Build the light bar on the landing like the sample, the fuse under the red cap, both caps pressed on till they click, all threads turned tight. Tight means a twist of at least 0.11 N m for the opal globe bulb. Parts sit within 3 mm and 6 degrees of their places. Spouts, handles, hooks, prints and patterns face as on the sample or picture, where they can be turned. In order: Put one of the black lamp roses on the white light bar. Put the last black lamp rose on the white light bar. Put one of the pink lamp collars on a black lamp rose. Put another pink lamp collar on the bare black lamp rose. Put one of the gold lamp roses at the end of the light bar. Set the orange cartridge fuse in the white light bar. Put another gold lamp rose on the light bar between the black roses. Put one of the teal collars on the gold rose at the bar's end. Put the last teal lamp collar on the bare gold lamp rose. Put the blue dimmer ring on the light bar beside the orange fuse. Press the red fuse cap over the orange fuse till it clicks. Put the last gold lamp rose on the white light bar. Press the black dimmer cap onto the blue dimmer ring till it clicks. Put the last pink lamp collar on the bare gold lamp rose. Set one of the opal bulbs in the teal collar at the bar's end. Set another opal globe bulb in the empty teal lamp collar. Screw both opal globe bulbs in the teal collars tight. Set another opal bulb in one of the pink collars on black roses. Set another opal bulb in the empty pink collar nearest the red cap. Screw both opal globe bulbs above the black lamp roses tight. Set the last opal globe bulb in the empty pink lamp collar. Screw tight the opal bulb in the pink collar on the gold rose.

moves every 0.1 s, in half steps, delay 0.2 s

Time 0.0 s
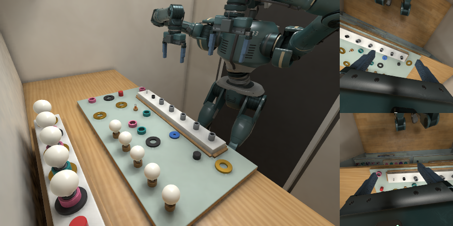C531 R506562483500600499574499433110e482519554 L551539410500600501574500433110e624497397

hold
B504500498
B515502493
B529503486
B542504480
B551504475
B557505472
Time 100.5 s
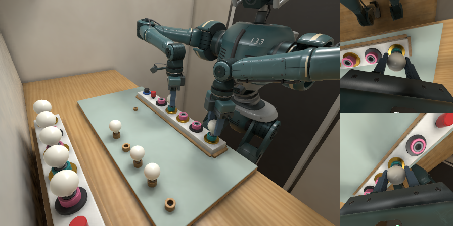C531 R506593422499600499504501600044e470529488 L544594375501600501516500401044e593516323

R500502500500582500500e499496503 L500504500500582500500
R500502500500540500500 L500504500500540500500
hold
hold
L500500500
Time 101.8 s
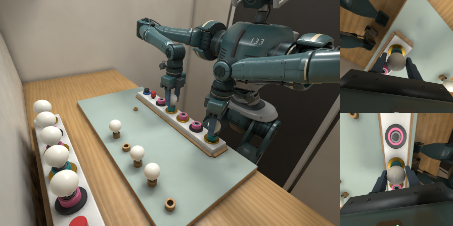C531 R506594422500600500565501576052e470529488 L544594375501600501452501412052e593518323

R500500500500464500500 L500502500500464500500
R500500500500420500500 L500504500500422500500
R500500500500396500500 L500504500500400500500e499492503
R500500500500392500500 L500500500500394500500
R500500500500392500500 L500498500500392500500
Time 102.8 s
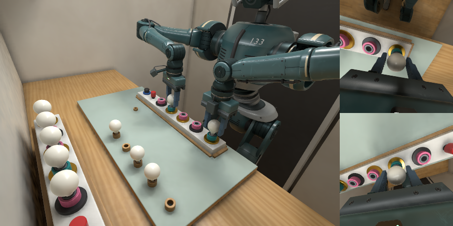C531 R506594422500600499442500582052e470530488 L544594375500600501571500430052e593515324

R500500500500392500500e501498502 L500500500500394500500e499490504
R500500500500392500500 L500500500500394500500
R500500500500392500500 L500500500500394500500
R500500500499390498500 L500498500500392500500e499486504
R500500500499390498500 L500498500500392500500
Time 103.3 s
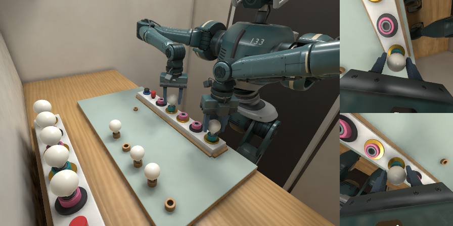C531 R506594422499600499400499493052e470530488 L544594375501600501597499523052e592513325

R500500500500392500500e499496503 L500500500499394498500
R500500500500392500500 L500500500499394498500
R500500500500392500500 L500500500500394500500e497484509
R500500500500392500500 L500500500500394500500
R500500500500392500500 L500500500500394500500
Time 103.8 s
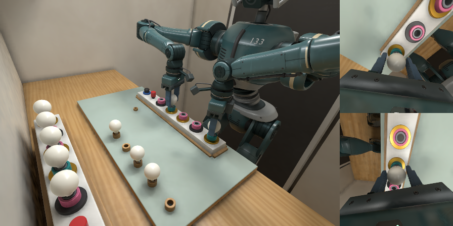C531 R506594422500600500455500411052e470530488 L544594375501600501532499595052e592510326

R500500500500392500500e500498500 L500500500500394500500e497484509
R500500500500394500500 L500500500500396500500
R500500500500428500500 L500498500500430500500
R500500500500472500500 L500500500500472500500
hold
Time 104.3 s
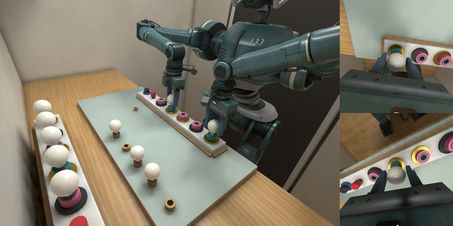C531 R506594422500600500552500415052e470531488 L544594375500600501438500578052e591505328

R500500500500500500489 L500500500500500500489
hold
hold
hold
R500500500500504500500 L500500500500504500500
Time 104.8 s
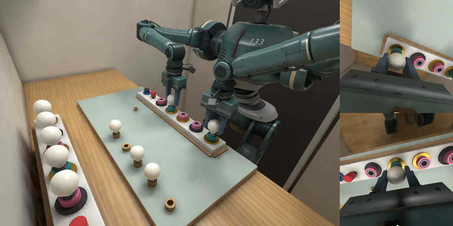C531 R506594422500600500563500422044e470531488 L544594375500600501428500570044e591505328

R499500498500538500497 L500500500500538500500
R499500498500580500497e499496503 L500500500500580500500
R500500500500602500497 L500500500500602500500
R500500500500608500500 L500500500500608500500e501510496
R500500500500608500500 L500500500500608500500
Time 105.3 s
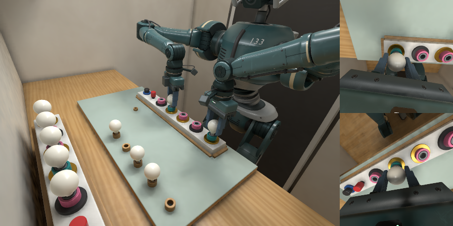C531 R506594422500600500537500407044e470531488 L544594375501600501452500588044e592506327

R500500500500610500500e501496497 L500500500500608500500
R500500500500608500500 L500500500501608502500
R500500500500608500500 L500500500501608502500
R500500500500608500500e499496498 L500500500500608500500e503510495
R500500500500608500500 L500500500500608500500
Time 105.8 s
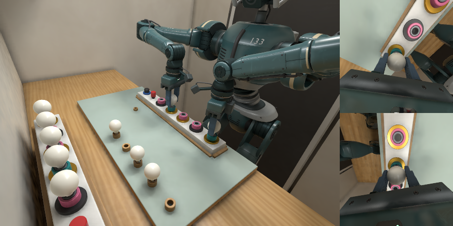C531 R506594422500600499432499427044e470530488 L544594375501600501559499581044e592510326

R500500500502608499500 L500500500501608502500
R501500502502608499500 L500500500501608502500e501508497
R501500502500608500500 L500500500500608500500
R501500502500608500500e501494502 L500500500501608502500
R501500502502608499500 L500500500501608502500
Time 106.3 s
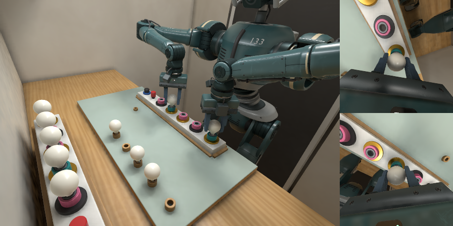C531 R506594422500600499402500520044e470530488 L544594375501600501600499492044e593513324

R503500501502608499500 L500500500501608502500e498506501
R502500499500610500500 L500500500501608502500
R502500499500608500500 L500500500501608502500
R502500499500608500500 L498500501501608502500
R502500499500608500500e499494498 L498500501501608502500e503506497
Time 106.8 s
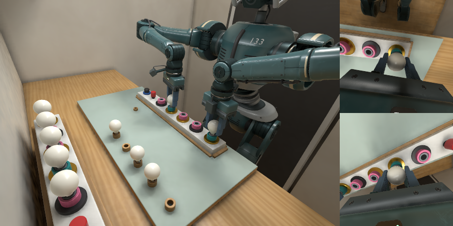C531 R506594422500600499458501591044e470530488 L544594375501600501554500416044e593516324

R502500499500608500500 L500500500501608502500
R502500499500606500500 L500500500501606502500
R502500499502572499500 L500500500502572499500
R502500499500528500497 L500500500500528500500
L500500500500506500500
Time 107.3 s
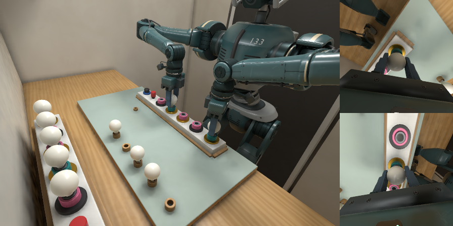C531 R506594422500600499560501580044e470530488 L544594375500600501450501413044e593519323

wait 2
R502500499500498500497
R502500499500498500497
hold
R502500499499498498497
R502500499499498498497
hold
R502500499500500500510 L500500500500500500510
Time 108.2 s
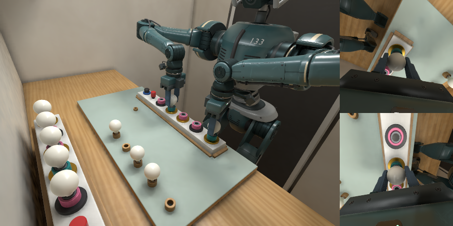C531 R506594422500600499565501576044e470530488 L544594375501600501445501416044e593519322

R502500499500500500508 L500500500500500500508
hold
hold
R500500500500496500500 L500500500500496500500
R500500500500462500500 L500500500500462500500e499490503
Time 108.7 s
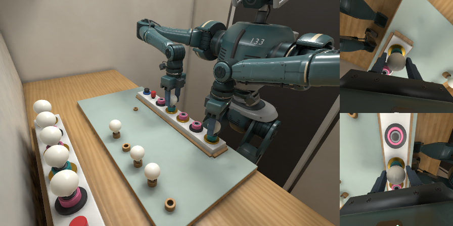C531 R506594422500600499565501576052e470530488 L544594375500600501445501416052e593519322

R500500500500420500500 L500500500500420500500
R500500500500398500500e500494500 L501500502500398500500
R498500501500392500500 L500500500501392497500e499492503
R500500500500392500500 L500500500501392497500
R500500500500392500500 L500500500500392500500
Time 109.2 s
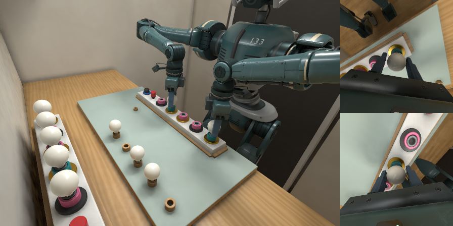C531 R506594422500600499510501599052e470529488 L544595375500600501502501400052e593518323

R500500500500392500500 L500500500500392500500e499488504
R500500500500392500500 L500500500500392500500
R500500500500392500500 L500500500500392500500
R500500500498392501500e501498502 L500500500499392498500e499492503
R500500500498392501500 L500500500499392498500
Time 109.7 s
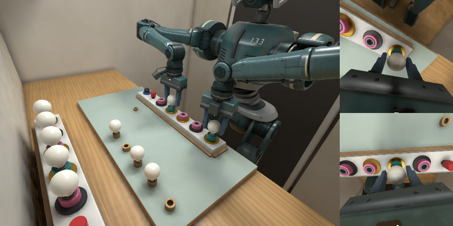C531 R506594422500600500427500568052e470530488 L544594375501600501581500442052e593515324

R498500501500392500500 L500500500500392500500e499486504
R500500500502392499500 L500500500500392500500
R500500500500392500500 L500500500500392500500
R500500500499392498500 L500500500500392500500e500486506
R500500500500392500500e500498500 L500500500500392500500
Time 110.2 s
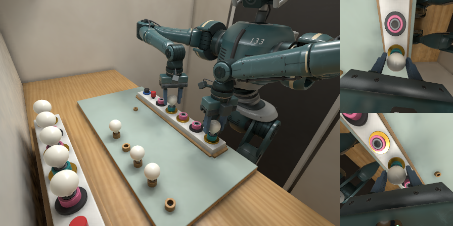C531 R506594422500600500404500473052e470530488 L544595375501600501592499539052e592512325

R500500500500392500500 L500500500499392498500
R500500500500390500500 L500500500499392498500
R500500500500392500500 L500500500500392500500
R500500500500392500500e500496500 L500498500500392500500e501484508
R500500500500392500500 L500500500500392500500
